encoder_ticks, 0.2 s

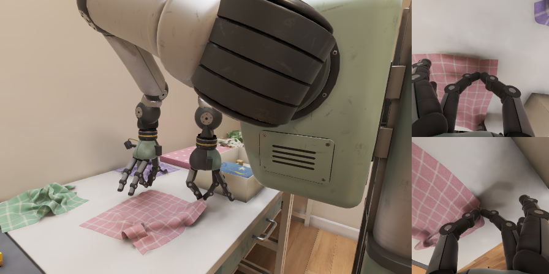R joints 109 17 -114 136 -66 -1 -20, 331 -71 50, 3 -1 -100, -70 -71 -1, 0, tips 0 -9 145, 23 77 145, 0 7 147, -23 84 143. L joints 113 -5 -129 86 -51 26 -85, 528 -36 47, -1 1 -100, 6 -100 -1, 0, tips 0 8 145, 23 -91 138, 0 -6 147, -23 -91 138. Torso joints 648. Base. Camera -17 461 352, 54 -82 -19, -83 -55 5
3291,2238,751,3593,1299,2035,1819,0,0,-9,145,23,77,145,0,7,147,-23,84,143,3335,1993,581,3028,1468,2340,1084,0,0,8,145,23,-91,138,0,-6,147,-23,-91,138,648,0,0,2048

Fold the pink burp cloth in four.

3291,2238,751,3593,1299,2035,1819,0,0,6,137,23,78,145,0,-18,133,-23,89,139,3333,1990,581,3024,1468,2341,1081,0,0,11,144,23,-93,137,0,-7,146,-23,-93,137,648,0,0,2048
